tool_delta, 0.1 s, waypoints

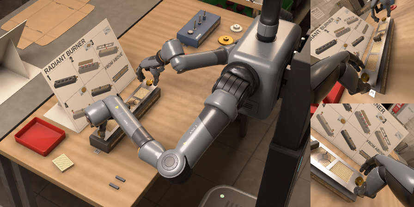R -26 1365 1592, 0 100 0, -86 0 51, 47, tips 17 15 124, 26 78 125, 6 79 125, -13 40 67. L -205 1366 1303, 0 100 1, 24 1 -97, 47, tips 17 -15 124, 26 -78 125, 6 -79 125, -13 -40 67. Camera 2277, 0 69 73, 100 0 0

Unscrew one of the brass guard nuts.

R500500500499500499501i500500500m500500500r500500499 L500500501500500499501t500500500i500500500m500500500r500500499
